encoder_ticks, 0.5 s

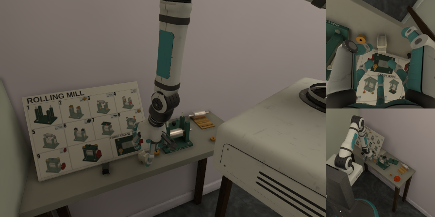R joints -8 54 119 -1 -18 -37, 558 74 886, 41 6 -91, 62 71 33, 72, tips 0 -42 147, 76 -25 147, 16 21 147, -37 51 147, -25 -8 147. Torso joints 870. Base. Camera 45 405 1364, 68 -57 -46, -64 -77 0
1956,2664,3400,2033,1848,1631,72,0,-42,147,76,-25,147,16,21,147,-37,51,147,-25,-8,147,870,0,0,2048

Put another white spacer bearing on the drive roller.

1955,2695,3380,2013,1842,1643,72,0,-43,147,76,-25,147,16,22,147,-37,51,147,-25,-9,147,870,0,0,2048
